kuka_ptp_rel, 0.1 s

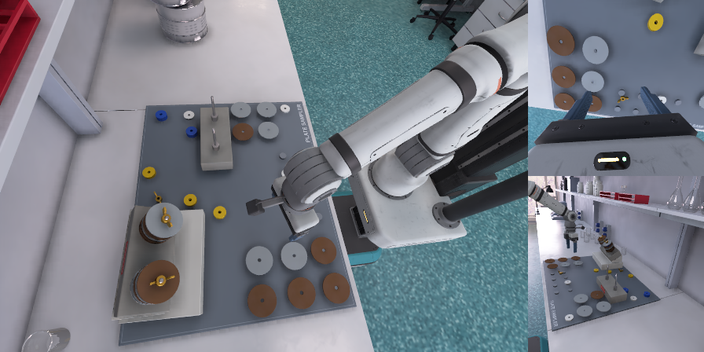R joints -19 13 110 -1 57 3, 493 144 172, 1 -1 -100, 28 -96 1, 89. Torso joints 472. Base. Camera 618 296 710, -15 -44 -89, -99 13 10

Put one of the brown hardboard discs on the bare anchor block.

PTP_REL {A1 -1.82, A2 2.45, A3 -1.55, A4 -0.11, A5 -1.00, A6 1.03}
